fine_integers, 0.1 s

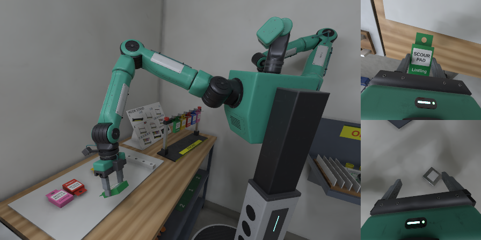R 362 -284 551, 25 -78 -57, 25 63 -74, 110. L -53 672 151, -17 -12 -98, 80 -60 -7, 55. Base. Camera -608 605 608, 91 -27 -31, -25 -96 9
36187,-28445,55145,1707,25131,-12155,11000,-5326,67223,15127,27651,13952,-3276,5472,0,0,0

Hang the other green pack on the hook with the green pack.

36167,-28435,55164,1718,25125,-12140,11000,-5190,63233,17137,26683,13675,-5617,5215,2,1,-3
